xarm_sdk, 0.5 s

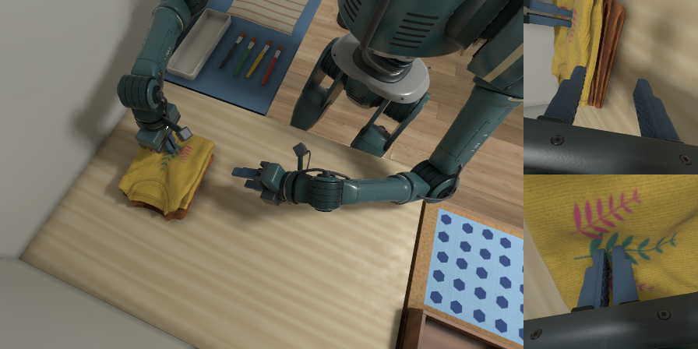R 546 -245 66, 4 1 -100, 91 41 4, 6. L 484 -37 89, 29 -81 -51, -18 47 -86, 48. Base. Camera 631 146 684, -29 -25 -93, -68 74 1
right.set_servo_cartesian([546.3, -245.4, 66.4, 177.9, 0.4, 114.5])
right.set_gripper_position(44)
left.set_servo_cartesian([483.7, -37.4, 89.3, -120.6, -0.6, -160.0])
left.set_gripper_position(374)
base.move(0.0, 0.0, 0.0)

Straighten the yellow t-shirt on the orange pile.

right.set_servo_cartesian([543.6, -259.7, 93.1, 178.3, 0.2, 114.5])
right.set_gripper_position(61)
left.set_servo_cartesian([484.1, -37.5, 89.1, -120.6, -0.6, -160.0])
base.move(-0.1, -0.1, 0.0)
